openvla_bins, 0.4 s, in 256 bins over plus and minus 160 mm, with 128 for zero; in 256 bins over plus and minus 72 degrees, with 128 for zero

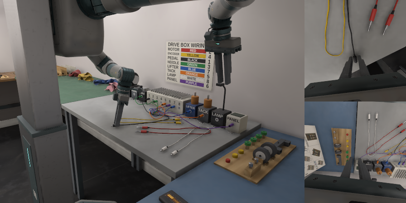R 285 -84 879, 19 89 42, -59 -23 77, 23. L -187 113 1176, -22 95 21, 29 27 -92, 22. Base. Camera 460, 0 -96 -28

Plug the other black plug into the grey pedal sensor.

128 128 128 128 128 128 45 128 130 129 128 128 128 43 128 128 128
